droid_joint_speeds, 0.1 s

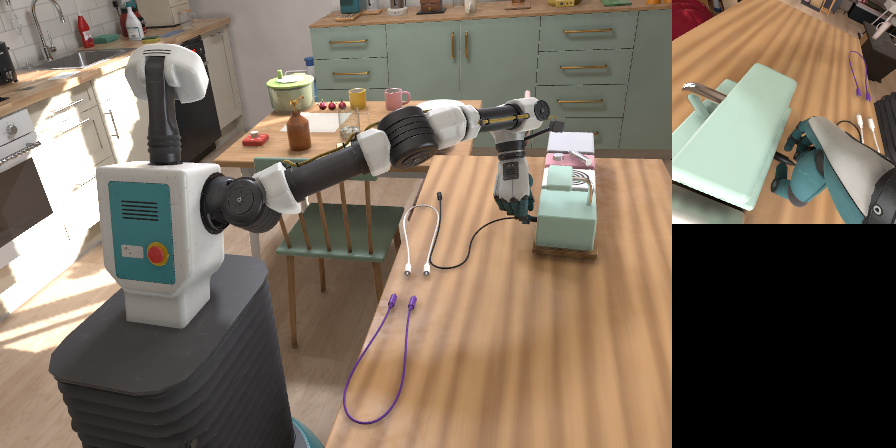R joints -22 118 41 -69 95 -29, 388 -712 840, 18 -28 -94, -97 9 -22, 11, tips 18 29 106, 18 65 107, 7 45 69, -10 41 60, -22 40 55. Torso joints 122. Base. Camera -792 -694 1468, 82 31 -47, 30 -95 -10

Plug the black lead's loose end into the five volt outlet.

[0.15, 0.06, -0.03, -0.06, 0.16, -0.05, 0.90, 0.001, 0.006, 0.009, 0.000, 0.000, 0.000, 0.000, -0.004, 0.009, 0.000, 0.000, 0.022, 0.000, 0.000, 0.000, 0.000, 0.000, 0.000, 0.00]
